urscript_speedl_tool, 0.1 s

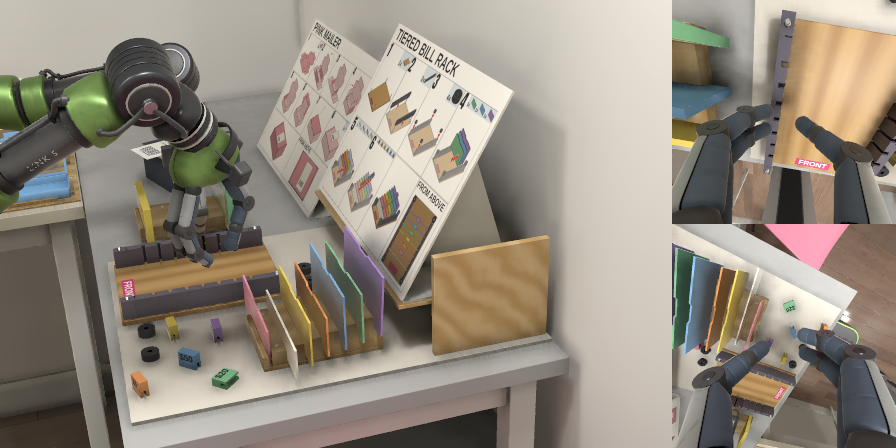R -174 499 1064, 0 100 0, -70 0 -72, 31, tips 0 -25 145, 12 23 146, -12 24 146. L -254 607 1399, -3 100 8, 33 9 -94, 25, tips 0 21 145, 12 -20 147, -12 -21 146. Base. Camera 691, -2 41 91, 100 5 0

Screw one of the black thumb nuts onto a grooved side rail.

speedl(in_tool([-0.234, 0.017, 0.163, 0.00, 0.00, 0.00]), a=5) # right
rq_move(192) # right
set_thumb([0.000, 0.000, 0.000]) # right
set_index([0.000, 0.000, 0.000]) # right
set_middle([0.000, 0.000, 0.000]) # right
speedl(in_tool([0.198, 0.174, 0.008, -0.15, -0.01, -0.69]), a=5) # left
rq_move(199) # left
set_thumb([0.000, 0.000, 0.000]) # left
set_index([0.000, 0.000, 0.000]) # left
set_middle([0.000, 0.000, 0.000]) # left
set_base([0.000, 0.000, 0.00])
